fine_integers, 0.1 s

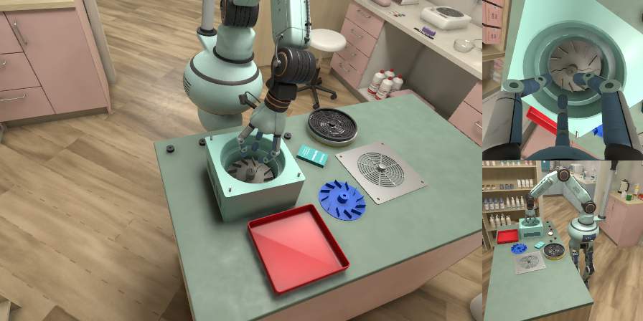R -155 -539 1004, -28 -4 -96, 96 -4 -28, 38, tips 0 -27 146, 24 14 146, -23 13 146. Base. Camera -414 -1019 1560, 29 61 -74, 93 -35 7
-15472,-53878,100354,-21258,-20497,3402,3832,0,-2705,14626,2373,1370,14619,-2343,1347,14623,0,0,0

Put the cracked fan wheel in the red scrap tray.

-15413,-53920,95970,-19390,-22236,4233,3845,0,-2703,14630,2443,1408,14623,-2346,1361,14622,17,-11,6
